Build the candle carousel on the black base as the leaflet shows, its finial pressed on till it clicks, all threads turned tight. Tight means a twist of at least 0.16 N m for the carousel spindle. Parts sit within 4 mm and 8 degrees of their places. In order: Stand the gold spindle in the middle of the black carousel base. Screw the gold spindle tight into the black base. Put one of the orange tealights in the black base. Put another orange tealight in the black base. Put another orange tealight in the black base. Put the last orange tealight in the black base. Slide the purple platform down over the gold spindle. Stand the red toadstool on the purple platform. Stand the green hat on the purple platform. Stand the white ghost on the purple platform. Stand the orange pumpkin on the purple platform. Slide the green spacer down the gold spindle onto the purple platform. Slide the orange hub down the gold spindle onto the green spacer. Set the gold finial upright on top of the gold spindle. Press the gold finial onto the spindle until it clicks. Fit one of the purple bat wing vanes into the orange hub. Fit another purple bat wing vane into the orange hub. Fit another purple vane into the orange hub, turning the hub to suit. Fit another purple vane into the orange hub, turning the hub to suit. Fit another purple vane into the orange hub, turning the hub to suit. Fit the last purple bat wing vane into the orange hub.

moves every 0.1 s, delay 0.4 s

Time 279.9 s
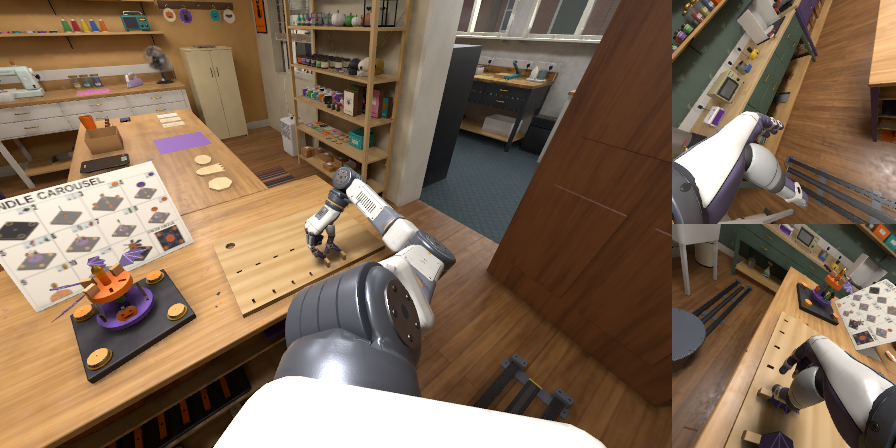C537 R492640400503599486412496452008t515530624i515564626m507543574r490540566l479539560e545598350 L362583175500600500599500484096t515512623i521394624m504394625r487393622l472396602e430580116 E419537

hold
R500500500
hold
hold
Re498503499
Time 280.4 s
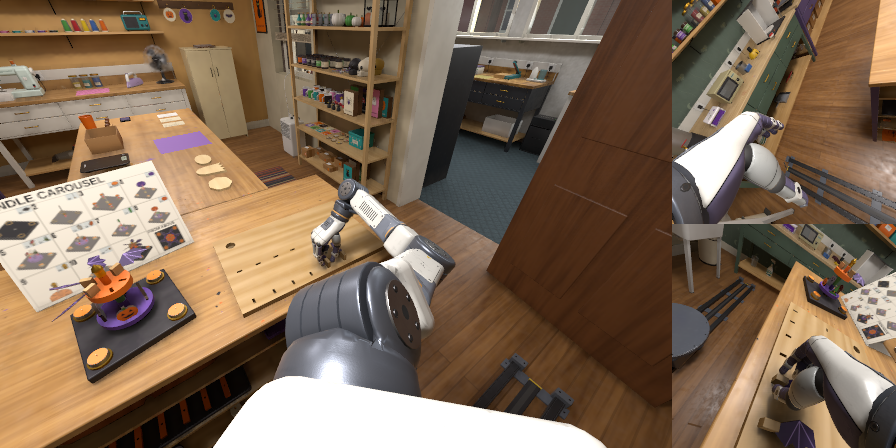C537 R494648400503599486413496452008t515530624i515564626m507543574r490540566l479539560e545600349 L362583175500600500599500484096t515512623i521394624m504394625r487393622l472396602e430580116 E419537

Re493509498
Re490514496
hold
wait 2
Rt500505500i500494500
hold
